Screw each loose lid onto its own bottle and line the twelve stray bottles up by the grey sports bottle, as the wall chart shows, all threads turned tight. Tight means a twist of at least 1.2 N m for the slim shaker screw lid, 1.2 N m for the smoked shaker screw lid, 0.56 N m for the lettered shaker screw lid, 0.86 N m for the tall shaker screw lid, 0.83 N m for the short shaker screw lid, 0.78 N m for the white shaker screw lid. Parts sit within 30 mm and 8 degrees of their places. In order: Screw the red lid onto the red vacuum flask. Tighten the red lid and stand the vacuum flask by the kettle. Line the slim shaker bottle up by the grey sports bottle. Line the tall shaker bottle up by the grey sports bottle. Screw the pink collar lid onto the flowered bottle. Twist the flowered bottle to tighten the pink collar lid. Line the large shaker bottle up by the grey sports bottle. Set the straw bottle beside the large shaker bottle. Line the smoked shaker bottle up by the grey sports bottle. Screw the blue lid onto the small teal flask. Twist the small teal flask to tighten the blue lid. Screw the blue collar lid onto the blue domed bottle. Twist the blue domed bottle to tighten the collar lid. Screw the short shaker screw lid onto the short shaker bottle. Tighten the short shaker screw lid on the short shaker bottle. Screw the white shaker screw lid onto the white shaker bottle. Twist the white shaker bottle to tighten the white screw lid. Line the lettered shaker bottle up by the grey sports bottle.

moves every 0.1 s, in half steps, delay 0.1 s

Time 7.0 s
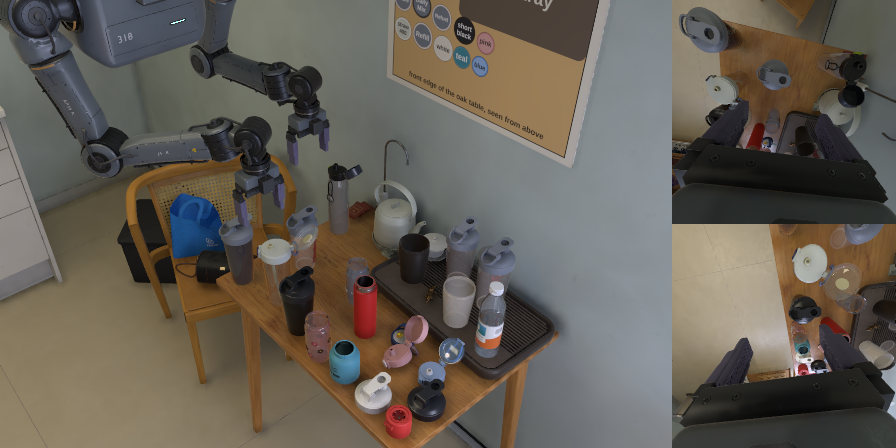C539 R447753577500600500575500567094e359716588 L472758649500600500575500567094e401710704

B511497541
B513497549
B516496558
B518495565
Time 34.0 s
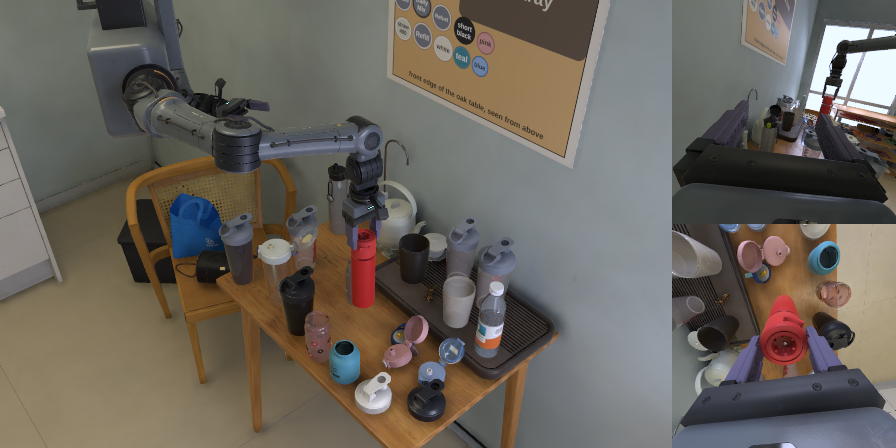C539 R507769578500600500431500428060e441682551 L429765720583482448447500415094e344729809

R483402535500406500500e487426512
R481410543500406500500e487438512
R478420551500406498500e489440516
R474430558500406500500e488442518
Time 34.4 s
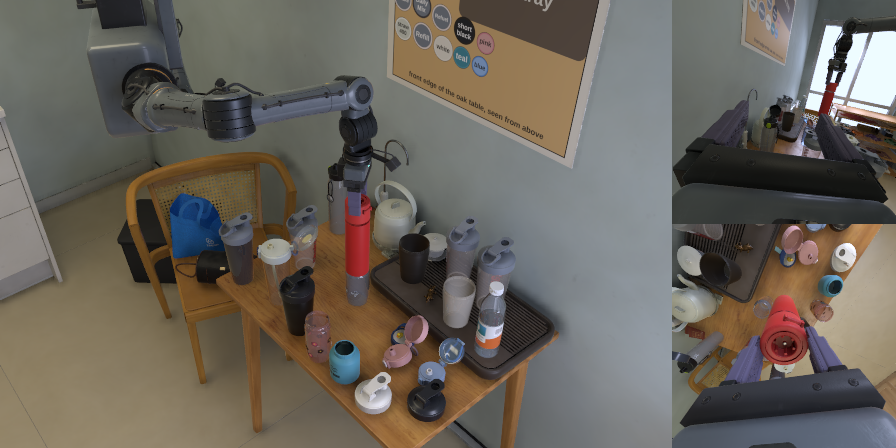C539 R503748587500600500496500400060e438667554 L429765720583482448447500415094e344729809

R471440564500406500500e492452519
R468450569500406500500e491452523
R465462573500406500500e491450527
R464472576500406500500e496456530
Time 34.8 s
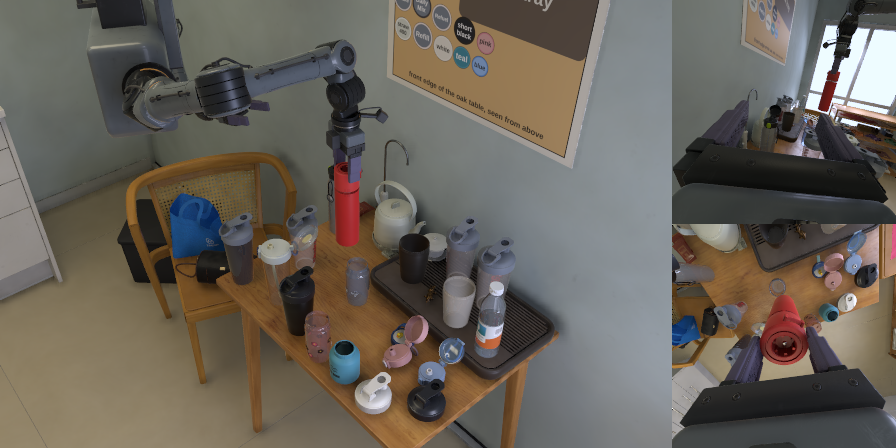C539 R495736601500600500563500422060e436656559 L429765720583482448447500415094e344729809

R461480580500406500500e500466529
R461488582502406500500e506474530 L502500498
R461496584500406500500e509476535 L507504493502502500500
R460502586500406500500e512476541 L519508487504508503500
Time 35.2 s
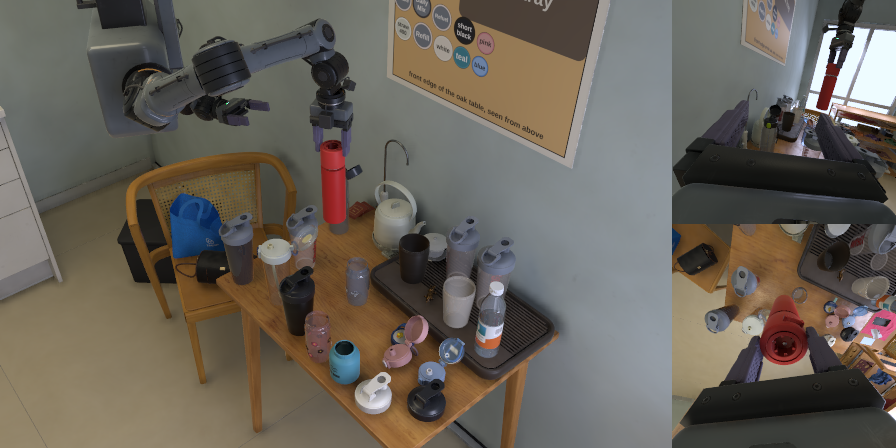C539 R487733619500600500599500484060e437649566 L430765720583483447447500415094e344729808

R458508585500406500500e518486540 L536516475505516505500
R460512590500406500500 L549524461507526507500
R457518591500408500500 L562530447508542510500
R456522595502410502500 L569534440508554510500
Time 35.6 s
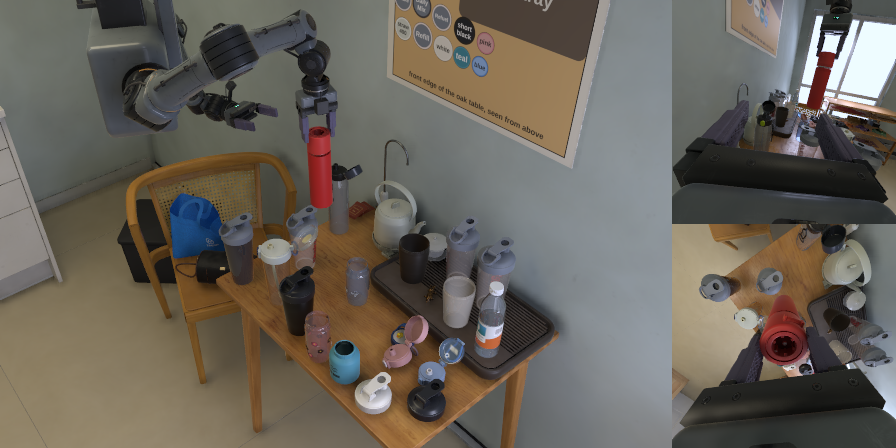C539 R477735638501600499584500554060e442646577 L438769713574488434434501425094e352732808

R456524595500414502500 L569534438507560507500
R455524593500420500500 L566532436502562502500
R458522587500434500500e518490575 L563526431496562499500
R465518574502448500500e512492570 L556518424490558498500
